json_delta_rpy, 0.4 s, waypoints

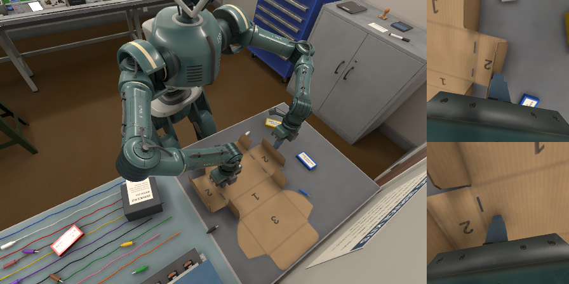R 398 -167 15, 0 -1 -100, 23 97 -1, 0. L 458 102 71, -2 -15 -99, 23 96 -16, 0. Base. Camera 589 -535 813, -35 49 -79, 74 67 9

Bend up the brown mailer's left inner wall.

{"right": {"position": {"x": -0.4, "y": -0.8, "z": -9.0}, "rotation": {"roll": 0.0, "pitch": 0.2, "yaw": 0.0}}, "left": {"position": {"x": -6.9, "y": -33.5, "z": -19.3}, "rotation": {"roll": -5.5, "pitch": 1.4, "yaw": -0.1}}, "base": {"forward": 0.0, "left": 0.2, "turn_left": 0.0}}
